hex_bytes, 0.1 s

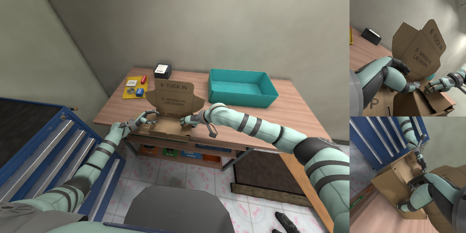R 65 529 345, -7 96 26, -97 -12 19, 41, tips 13 13 105, 18 68 105, 3 65 105. L -105 499 372, 98 1 -20, -20 12 -97, 35, tips 20 -19 104, 17 -67 105, 5 -67 105. Base. Head 6 46. Camera 1369, -1 79 61, 100 1 0

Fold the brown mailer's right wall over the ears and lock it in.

8067EC8398527CF7E89D58008138008008008008007F280080080080080080080078A800800800800800800800800800800800800800800
